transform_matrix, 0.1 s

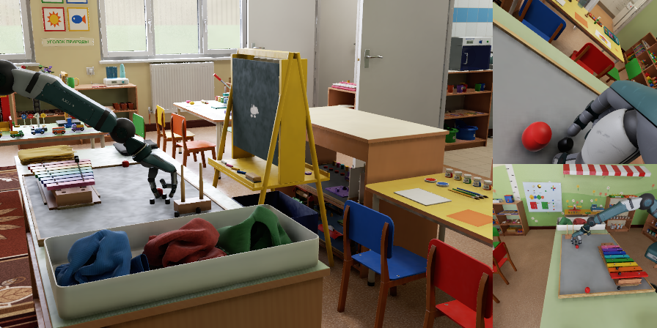R 533 554 27, 0 0 -100, 65 76 0, 14, tips 15 26 124, 15 68 125, 7 43 74. Base. Camera 1766 -511 534, -62 74 -25, 76 64 0
matrix: -0.758 0.652 0.001 0.533 0.652 0.758 0.002 0.554 0.001 0.002 -1.000 0.027; gripper: 0.014; thumb: 0.015 0.026 0.124; index: 0.015 0.068 0.125; middle: 0.007 0.043 0.074
base: 0.000 0.000 0.000

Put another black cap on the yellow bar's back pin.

matrix: -0.757 0.653 0.002 0.533 0.653 0.757 0.001 0.554 -0.001 0.002 -1.000 0.028; gripper: 0.007; thumb: 0.015 0.031 0.124; index: 0.015 0.063 0.125
